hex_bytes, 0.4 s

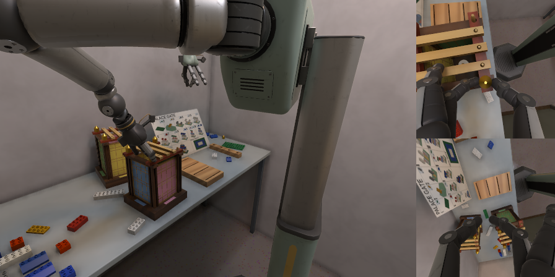R -91 115 1115, 1 100 0, 64 -1 -77, 12, tips 0 -16 145, 23 102 129, 0 14 147, -23 101 131. L -197 342 715, 38 87 31, 64 -1 -77, 19, tips 0 19 144, 23 -81 144, 0 -18 146, -23 -87 141. Base. Camera 604, 1 34 94, 100 -4 0

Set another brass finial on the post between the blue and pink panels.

800800800800800800E898008008008008008008008008008008008007FE7FB801800800800CA780084D8028007CE7E68007A48058007F17EF800800800
